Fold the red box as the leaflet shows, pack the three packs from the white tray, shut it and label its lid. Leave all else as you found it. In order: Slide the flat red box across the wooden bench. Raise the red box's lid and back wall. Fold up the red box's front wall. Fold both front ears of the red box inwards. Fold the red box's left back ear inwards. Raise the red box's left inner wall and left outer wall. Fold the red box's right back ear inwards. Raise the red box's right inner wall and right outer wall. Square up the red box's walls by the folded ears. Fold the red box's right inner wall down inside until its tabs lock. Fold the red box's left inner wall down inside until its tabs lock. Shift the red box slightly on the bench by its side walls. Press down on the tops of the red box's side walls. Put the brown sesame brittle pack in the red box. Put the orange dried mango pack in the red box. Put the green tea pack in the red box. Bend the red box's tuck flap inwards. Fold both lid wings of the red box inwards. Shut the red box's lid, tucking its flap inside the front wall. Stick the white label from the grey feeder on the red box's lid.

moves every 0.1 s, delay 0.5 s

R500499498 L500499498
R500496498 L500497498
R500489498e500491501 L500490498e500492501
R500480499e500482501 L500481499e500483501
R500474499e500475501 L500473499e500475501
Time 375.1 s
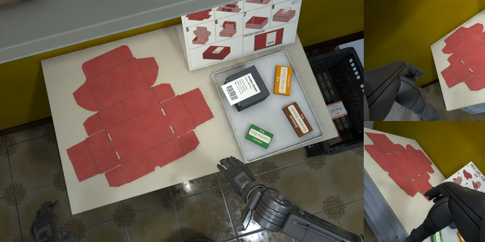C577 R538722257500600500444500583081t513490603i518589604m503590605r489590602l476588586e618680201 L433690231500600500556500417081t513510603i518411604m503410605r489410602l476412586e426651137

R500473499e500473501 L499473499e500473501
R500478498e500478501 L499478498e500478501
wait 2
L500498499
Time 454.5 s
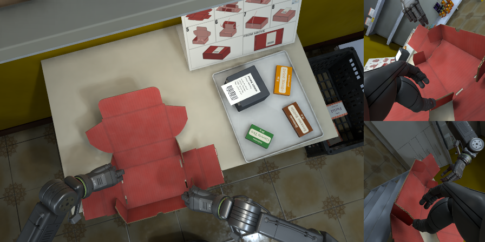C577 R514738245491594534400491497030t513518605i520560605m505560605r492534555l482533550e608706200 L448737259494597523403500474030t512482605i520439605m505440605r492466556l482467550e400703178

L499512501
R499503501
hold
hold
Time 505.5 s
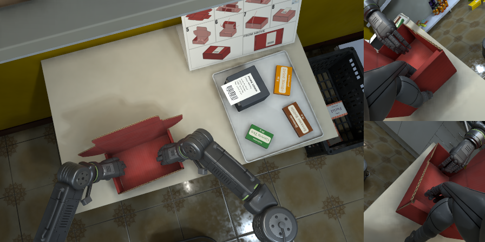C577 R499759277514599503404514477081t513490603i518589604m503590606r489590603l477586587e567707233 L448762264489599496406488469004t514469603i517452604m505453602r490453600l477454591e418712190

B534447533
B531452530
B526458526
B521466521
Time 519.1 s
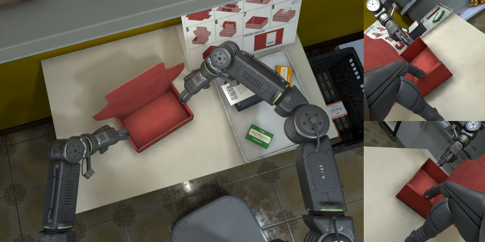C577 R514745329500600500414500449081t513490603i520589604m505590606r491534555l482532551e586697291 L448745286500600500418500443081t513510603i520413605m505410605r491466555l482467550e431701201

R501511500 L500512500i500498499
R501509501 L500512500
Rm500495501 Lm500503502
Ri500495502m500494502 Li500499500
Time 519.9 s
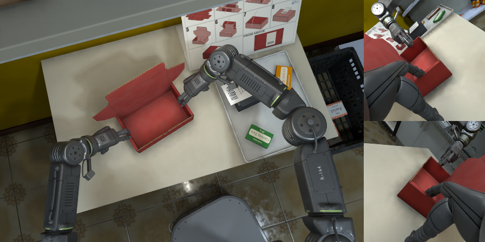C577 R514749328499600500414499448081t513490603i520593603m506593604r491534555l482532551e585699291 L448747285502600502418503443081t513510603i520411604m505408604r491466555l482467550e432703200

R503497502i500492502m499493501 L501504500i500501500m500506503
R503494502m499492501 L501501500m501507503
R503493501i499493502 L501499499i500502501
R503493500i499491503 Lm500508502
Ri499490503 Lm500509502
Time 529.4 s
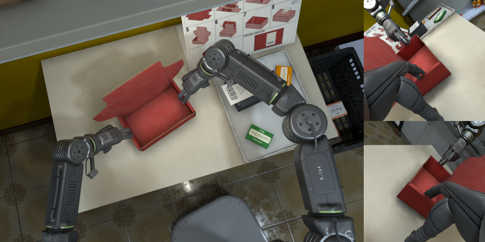C577 R515742329510599506416512448081t513490603i520589604m505591605r491534555l482532551e582691291 L450746286502600501418502442081t513510603i520411604m505412605r491466555l482467550e432702201

hold
Rm500496501 Lm500518501
hold
R504500501
hold
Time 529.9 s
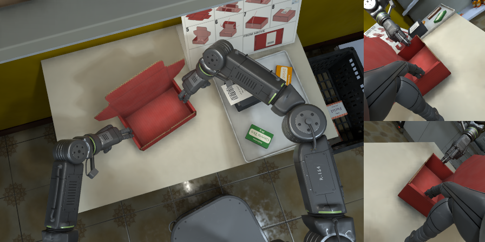C577 R515743330512599507416514448081t513490603i519589604m505590605r491534555l482532551e582691291 L450746286502600501419502442081t513510603i520411604m505410605r491466555l482467550e432702201

Ri500487503m500495501
Lm499519501
hold
hold
hold
hold
Lm500519500
hold
hold
hold
Rm501495501
hold
hold
Rm500495500 Lm499520501
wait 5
R503502502 L499502498499498502500
R503505503500499500500m499495501 L501502499
R501506502 L502501500
R500506501 L502501500m500520502
R498504498 L502501500
R496501497i499489502m500497501
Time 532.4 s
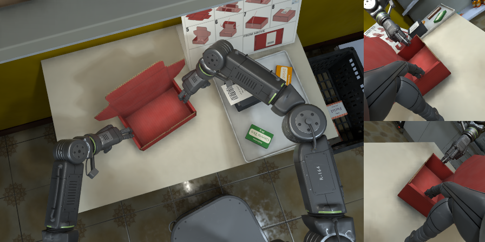C577 R515743330512599507416514448081t513490603i520588604m506590605r491534555l482532551e582691291 L451746286501600501419502442081t513510603i520411604m505410605r491466555l482467550e432702201

R496495496
R498490497m500502500 Lm500516501
R502488500m500504499 Lm500514501
R506488502 Lm500512501
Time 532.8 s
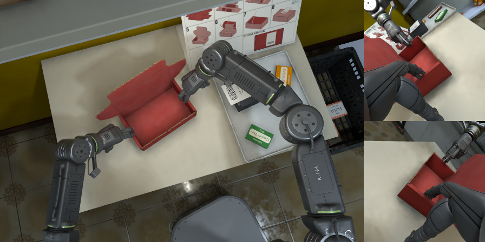C577 R514746330511599507416513447081t513490603i520585605m505587605r491534555l482532551e580692290 L452746287501600501419501441081t513510603i520411604m505413606r491466555l482467550e432702201

R510492505 L499503498m500510500
R512496507 Lm500509500
R512501507 Lm500508500
R510504505 Lm499509501
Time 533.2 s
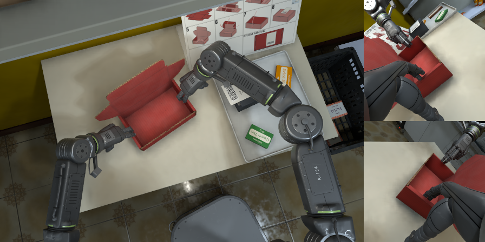C577 R513744329511599507416513447081t513490603i519582606m505587606r491534555l482532551e580691290 L452746287501600501419501441081t513510603i520411604m505416606r491466555l482467550e432702201

hold
hold
hold
L498502498499499501500
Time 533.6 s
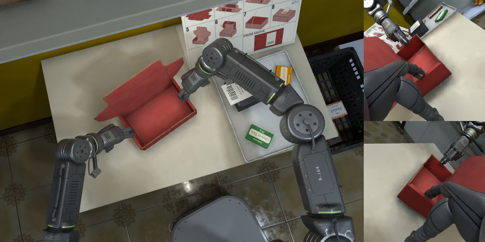C577 R515742331511599507416513447081t513489603i520587605m505590605r491534555l482532551e581691290 L452746287501600501419501441081t513510603i520411604m506411605r491466555l482467550e432702201

Lm500515502
Lm500516501
Rm501499501
Lm499517501
hold
Lm499518501
Ri500488503
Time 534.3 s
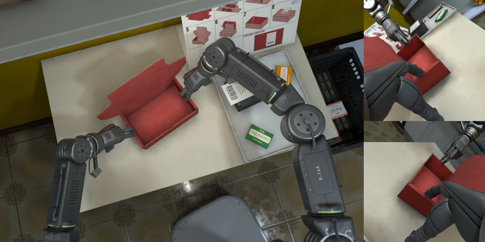C577 R516743331511599507416513447081t513490603i520588604m505590605r491534555l482532551e581692290 L452746287501600501419501441081t513510603i520411604m506408605r491466555l482467550e432702201

Rm500498500
Lm499518501
Rm499498500 Lm499519501
hold
Li500501500
Li500503501m499520502
Li499504501m499520501
Rm500497500 Li499506502
Li499506502m499520501
Lm499521501
Li500506501
Li500506501
hold
Li500507502
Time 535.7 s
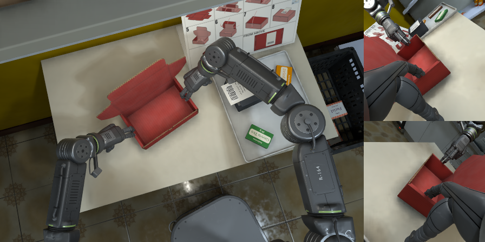C577 R516743331511599507416513447081t513490603i520588604m505590605r491534555l482532551e581692290 L452746287501600501419501441081t513510603i519414605m505409605r491466555l482467550e432702201

hold
Li500508502
Lm499521501
Rm499496501
hold
Lm500520501
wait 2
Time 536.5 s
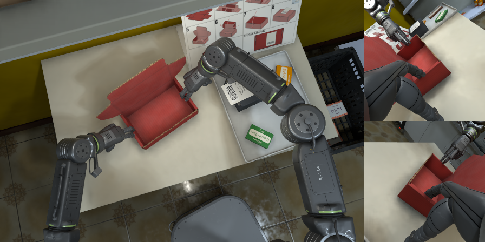C577 R516743331511599507416513447081t513490603i520588604m505590605r491534555l482532551e581692290 L453746287501600501419502441081t513510603i519416606m505410605r491466555l482467550e432702201

hold
Lm499520500
hold
Rm500496500
Li500506501
hold
hold
Ri500487503
Rm500495501
Li500507501
hold
hold
Li500509502
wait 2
Li500508502
Rm500495501
hold
Li500507501
Rm499495501
Li500506501
Li500506501m500519499
hold
Li500506501
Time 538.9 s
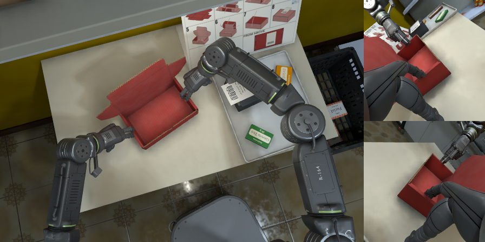C577 R516743331511599507416513447081t513490603i520588604m506590605r491534555l482532551e581692290 L453746287501600501419502441081t513510603i519417606m505411605r491466555l482467550e432702201

hold
Lm499519500
hold
Li500507501
hold
Li500508502
Ri499487503
Li500509502
Li500508501
Rm500495501
hold
R503501501i500487503 L498502498
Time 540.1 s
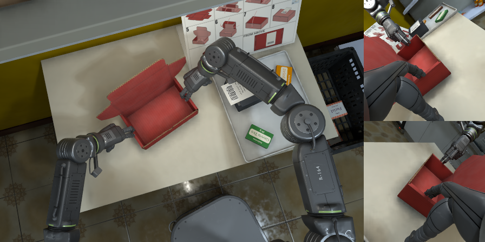C577 R516743331511599507416513447081t513490603i520588604m505590605r491534555l482532551e581692290 L453746287501600501419502441081t513510603i520416606m505410605r491466555l482467550e432702201

R501503502501498499500 L500502498499498502500i500509502
R500505503 L501502499m499519501
R499507502 L502502499
R499507500500499500500 L502501500i500507501
R498505498 L502498500499499501500
R497501497m500498500 L501496500i500504501m500515500
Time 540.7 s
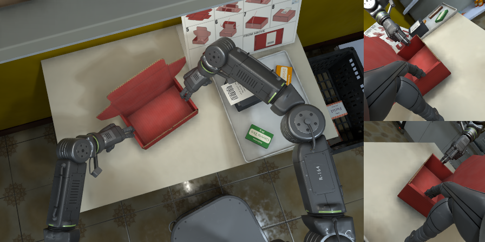C577 R516743331511599507416513447081t513490603i520588604m505590605r491534555l482532551e581692290 L453746287501600501419502441081t513510603i520416605m505410605r491466555l482467550e432702201

R497495496m500499500 L500494500i500503501m500513500
R499490497m500501499 L500492499i500501500m500510500
R503485499m500503499 L500492499i500498500m500507500
R504485500i500507498e498490499 L501494499i501490498m500490500e501499501
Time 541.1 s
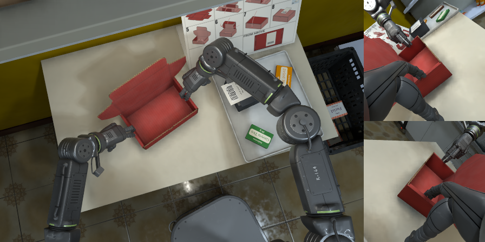C577 R515745332511599507417514445081t513490603i520585605m505587606r491534555l482532551e578693290 L454746288501600501420501440080t513510603i519420607m505414606r491466555l482467550e432702202

R504489500i500512497m500503500 Li501488497m500486499e501496503
Ri500512497 Lm500487499
R501497499 Li500495498
hold
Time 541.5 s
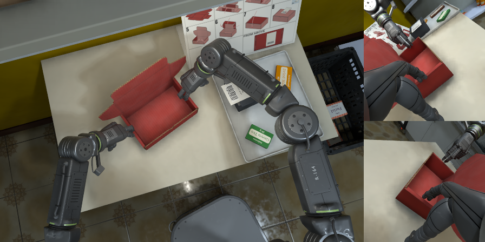C577 R514744331511599507418514445079t513490603i520577607m505586606r491534555l482532551e578692290 L454744288501600500421500439073t513510603i519424607m505426606r491466555l482467550e432701202

hold
hold
hold
hold
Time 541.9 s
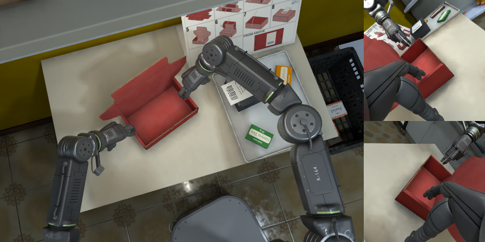C577 R515741332511599507418514445081t513489603i520588604m505590605r491534555l482532551e579690290 L454743288500600500421500439081t513510603i520415606m505412606r491466555l482467550e432700202

L501499498
hold
hold
hold
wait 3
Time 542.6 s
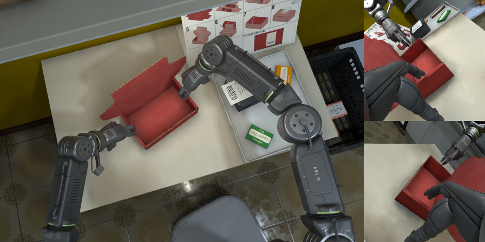C577 R515741332511599507418514445081t513490603i520589604m505590605r491534555l482532551e578690290 L454743288500600500421500439081t513510603i520414605m505411606r491466555l482467550e432700202

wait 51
R504501502500499500500 L501501497500499500500
R506502506500498500500e488500497 L502502496500498500500
R508504507e487499498 L502504496
R509504507e490499498 L501505497500498500500
R507506504 L501505498
R505507502 L501505499
R503507499 L501504499
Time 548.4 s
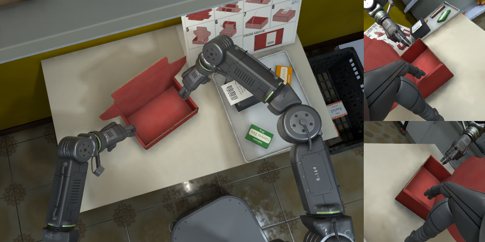C577 R515741333511599507418514444081t513490603i520589604m505590605r491534555l482532551e577690290 L454743287500600500421500438081t513510603i520414605m505411606r491466555l482467550e432700201

R502506498 L501504499
hold
Li500496499
Li501495499m501500500
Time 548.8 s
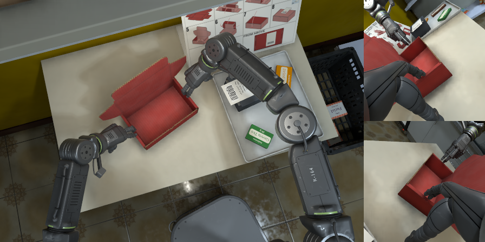C577 R517743335511599507419513443081t513490603i520589604m505590605r491534555l482532551e576690289 L454745287500600500422500437081t513510603i520414605m505411606r491466555l482467550e431701200

Li501495498
hold
R501503499m501499501 Li500499500
Li500501501
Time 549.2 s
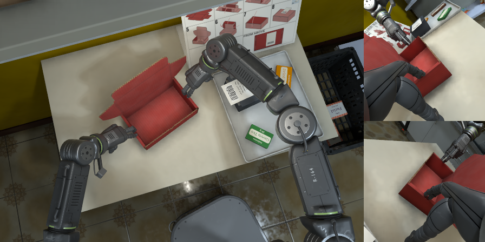C577 R518744335510599507418513444081t513490603i520589604m505590605r491534555l482532551e576690290 L454746287501600500422500437081t513510603i519414605m505410605r491466555l482467550e431701200

hold
Rm501499501
hold
hold
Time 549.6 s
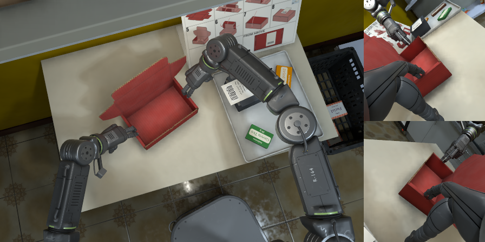C577 R518744335510599507418512444081t513490603i520589604m505590605r491534555l482532551e576690290 L454746287501600500422501437081t513510603i520409603m505410605r491466555l482467550e431701200

hold
Li500499500
Rm502499501
hold
hold
Rm501499502
R502503499501499498500
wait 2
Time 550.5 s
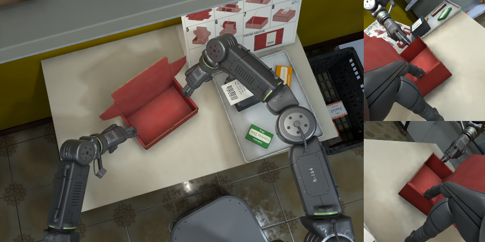C577 R517744335510599507418512444081t513490603i520589604m505590605r491534555l482532551e576690290 L454746287501600500422501437081t513510603i520411604m505410605r491466555l482467550e431701200

hold
hold
hold
Rm502499500
hold
Rm502498500
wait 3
Rm501499501
hold
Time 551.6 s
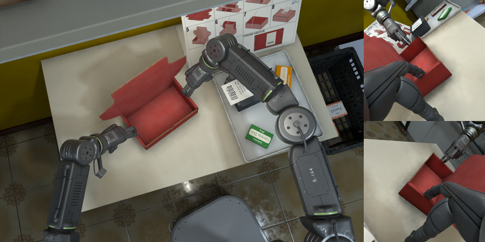C577 R517744335510599507419512443081t513490603i520589604m505590605r491534555l482532551e576690290 L454746287501600500422501437081t513510603i520411604m505410605r491466555l482467550e431701200

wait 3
R501505499 L501502499500500501500
R501507499 L501504499
R501509499 L501505499
R501511499m501499502 L501505499
R501511500 L501506499m501500501
R501512500 L500507500i500501500
R501512500 L500507500m501501501
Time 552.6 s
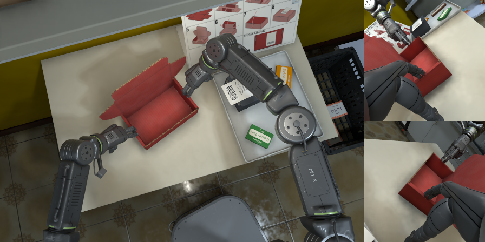C577 R517744335510599508419513443081t513490603i520589604m505590605r491534555l482532551e576690289 L454746287500600500423501437081t513510603i520410604m505410605r491466555l482467550e431701200

R501513500
hold
R501513500501499496500 Li500502501
L500507500m501502502
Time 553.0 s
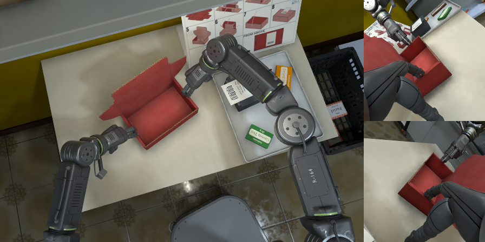C577 R517744335509599507418511443081t513490603i520589604m506590605r491534555l482532551e575691289 L455746287501600501423501437081t513510603i520410604m505409605r491466555l482467550e431702200

R502512500 Lm501503502
R502510500m500500502 L500505500i500503501
R501507500 L501503500
R501504500 L501501500
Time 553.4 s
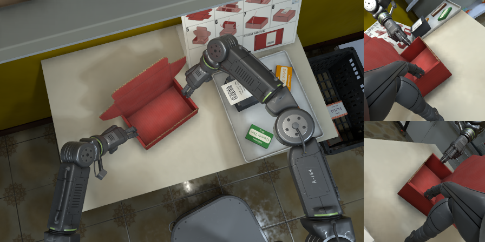C577 R517744335508599507418510443081t513490603i520589604m506589605r491534555l482532551e575692289 L455747287501600502423502437081t513510603i520410604m505409604r491466555l482467550e431702200

R501501500 L500500500m501503502
Rm500499502
R501502499 Li499503500
hold
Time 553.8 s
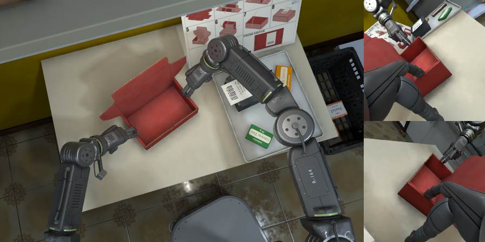C577 R517744335507600507419510443081t513490603i520589604m505590605r491534555l482532551e575692289 L455746287501600502423502437081t513510603i520411604m505409605r491466555l482467550e431702200

Li499503500m501503500
Rm499499501 Li500501501
Li500499501m500503500
hold
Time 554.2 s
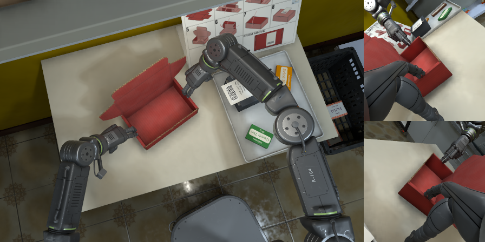C577 R517744335509599507419512443081t513490603i520589604m506590606r491534555l482532551e575691289 L454746287501600501423501437081t513510603i520413605m506410606r491466555l482467550e431702200

Li501497499
Rm500498500 Li501497499
Li501496499
hold
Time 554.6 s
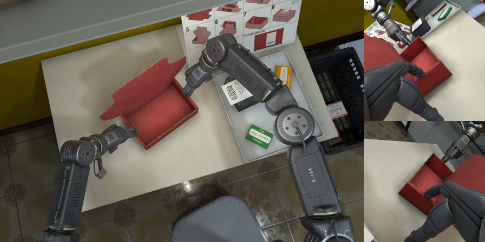C577 R517744335510599507419512443081t513490603i520589604m506590606r491534555l482532551e575691289 L454746287501600501423501437081t513510603i519414605m506410605r491466555l482467550e431701200

R501503499 Li501497499
hold
Li500501500
Rm499499500
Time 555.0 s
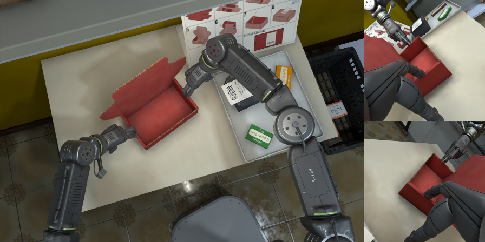C577 R517744335510599507419512443081t513490603i520589604m505590606r491534555l482532551e575691289 L454746287500600501423501437081t513510603i520412605m506410605r491466555l482467550e431701200

hold
Lm499502500
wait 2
Lm500502501
Rm500498501
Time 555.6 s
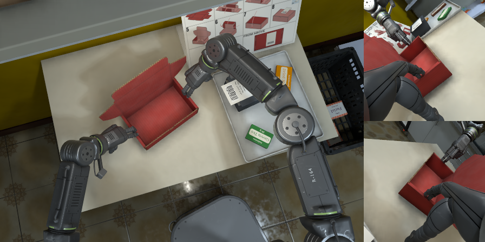C577 R517744335510599508419513443081t513490603i520589604m505590605r491534555l482532551e575691289 L454746287500600501423501437081t513510603i520411604m506410605r491466555l482467550e431701200

hold
Lm500503501
hold
hold
Rm500498502
hold
hold
hold
Lm500503502
hold
hold
Rm500499500
hold
hold
Lm500503500
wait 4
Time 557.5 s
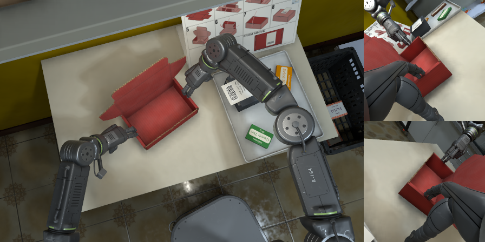C577 R517744335510599508419513443081t513490603i520589604m505590605r491534555l482532551e575691289 L455746287500600501422501437081t513510603i520411604m505410605r491466555l482467550e431701200

hold
Lm499502501
hold
hold
hold
hold
hold
hold
Rm499498501
Lm500503501
hold
hold
hold
Rm500498501
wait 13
Lm500503500
hold
hold
hold
hold
Lm500503501
hold
hold
Li499501500m500503502
hold
hold
hold
Li500499501
hold
hold
hold
hold
Lm500503500
hold
hold
hold
Li501500500
hold
hold
hold
hold
Lm500502501
hold
Li500501500
hold
hold
Li500502501m500503502
Li500500501
hold
hold
Li500499500
Lm500503500
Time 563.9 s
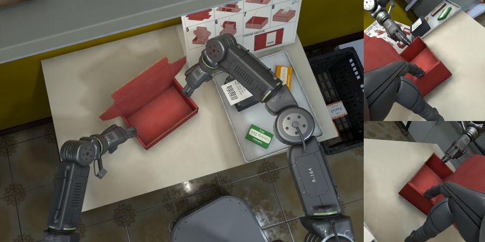C577 R517744335510599508419513443081t513490603i520589604m505590605r491534555l482532551e575691289 L454746287500600501423501437081t513510603i520411604m505410605r491466555l482467550e431701200

hold
Lm500502500
hold
hold
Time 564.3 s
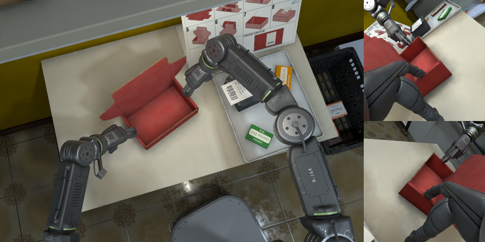C577 R517744335510599508419513443081t513490603i520589604m505590605r491534555l482532551e575691289 L454746287501600501423501437081t513510603i520412605m505410606r491466555l482467550e431701200

hold
hold
Rm500499501
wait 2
Li499500500
hold
R503496498
R508481497
R520470493501501500500e534478504
R538470487502502502500e561472504
R554480481502502504500m500501499 Li500501500m499503501
R564490478502502505500
